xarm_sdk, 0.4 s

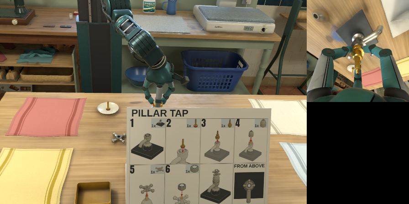R 576 178 156, 0 0 -100, 34 -94 0, 27, tips 0 -23 151, 19 11 152, -17 10 151. Base. Camera 1394 -32 716, -81 19 -55, 19 98 7
arm.set_servo_cartesian([575.9, 178.2, 156.5, -180.0, 0.0, 19.8])
arm.set_gripper_position(156)
arm.move_thumb(0.0, -23.2, 151.4)
arm.move_index(19.3, 11.1, 151.5)
arm.move_middle(-17.3, 10.0, 151.4)
base.move(0.0, 0.0, 0.0)

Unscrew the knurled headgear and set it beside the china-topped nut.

arm.set_servo_cartesian([572.3, 177.9, 193.7, -180.0, 0.1, 19.6])
arm.set_gripper_position(72)
arm.move_thumb(0.0, -6.5, 143.6)
arm.move_index(-2.2, -1.3, 139.1)
arm.move_middle(3.8, -2.3, 138.3)
